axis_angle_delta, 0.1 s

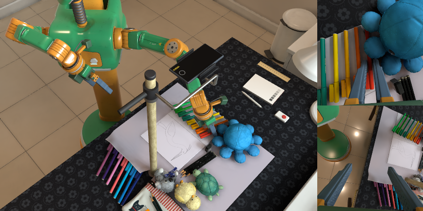R 305 95 958, -16 38 -91, 57 79 23, 80. L 361 519 760, -3 35 -94, 89 44 14, 13. Camera 1017 323 1810, -60 -2 -80, -2 100 0

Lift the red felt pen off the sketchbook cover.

right position: 0.0 0.0 0.0
left position: 0.0 0.0 -0.1
